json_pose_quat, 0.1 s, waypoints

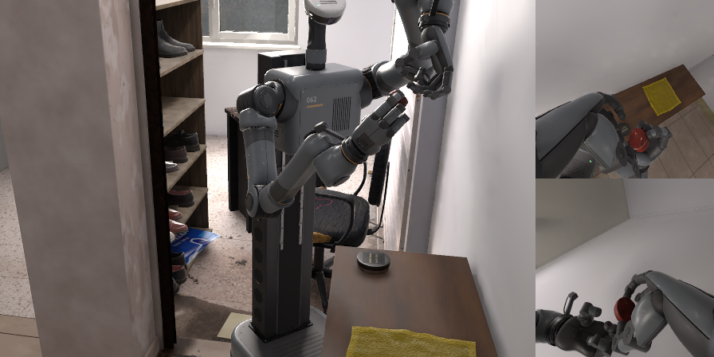R 626 -191 1363, 14 76 63, 80 -47 38, 22, tips 17 20 107, 26 72 108, 6 45 63, -14 43 56. L 623 -164 1382, -10 -76 -64, -62 -46 64, 30, tips 17 -14 108, 27 -78 109, 6 -43 114, -13 -40 67. Camera 1451 -1014 1631, -80 48 -37, 51 86 1
{"right": {"position": [0.626, -0.191, 1.363], "rotation": [0.382, -0.250, -0.347, -0.819], "gripper": 0.022, "thumb": [0.017, 0.020, 0.107], "index": [0.026, 0.072, 0.108], "middle": [0.006, 0.045, 0.063], "ring": [-0.014, 0.043, 0.056]}, "left": {"position": [0.623, -0.164, 1.382], "rotation": [0.412, 0.849, -0.317, 0.096], "gripper": 0.030, "thumb": [0.017, -0.014, 0.108], "index": [0.027, -0.078, 0.109], "middle": [0.006, -0.043, 0.114], "ring": [-0.013, -0.040, 0.067]}}

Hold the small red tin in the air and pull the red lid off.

{"right": {"position": [0.625, -0.192, 1.362], "gripper": 0.006, "thumb": [0.021, 0.039, 0.101], "index": [0.025, 0.053, 0.100]}, "left": {"position": [0.624, -0.169, 1.378], "thumb": [0.017, -0.014, 0.109], "index": [0.027, -0.079, 0.109]}}
